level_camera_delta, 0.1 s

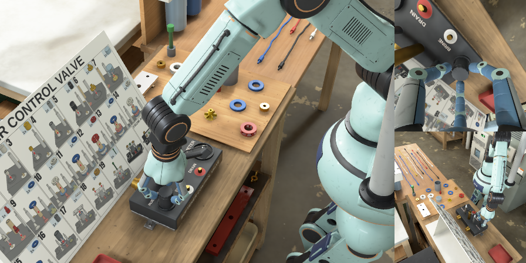R -64 968 777, -4 99 10, -20 9 -98, 38, tips 0 -27 146, 23 14 147, -23 13 146. Base. Camera 1067, 1 71 71, 100 -1 0

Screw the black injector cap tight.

R500500500503446494499t500500500i500500500m500500500
